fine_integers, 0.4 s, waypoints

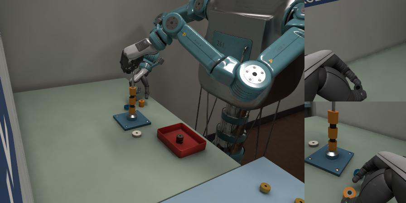R 389 -234 44, 0 50 -87, 100 1 0, 23, tips 15 21 124, 15 73 125, 6 43 74. L 532 -82 244, 1 -50 -87, -100 -2 0, 4, tips 15 -33 124, 16 -59 125, 7 -45 64. Base. Camera 892 663 514, -48 -76 -43, -86 51 6
38924,-23395,4428,-19194,-19361,-5121,2256,1492,2063,12421,1487,7315,12508,612,4324,7385,53180,-8221,24443,19496,-19144,5244,355,1517,-3322,12401,1574,-5864,12513,685,-4488,6355,0,0,0

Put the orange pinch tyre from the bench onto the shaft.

38903,-23396,4418,-19192,-19364,-5123,2241,1509,2034,12423,1464,7306,12506,606,4339,7361,49400,-12103,24161,19329,-19173,5136,0,1598,-4487,12051,1742,-4700,12122,682,-4488,6342,14,-11,0
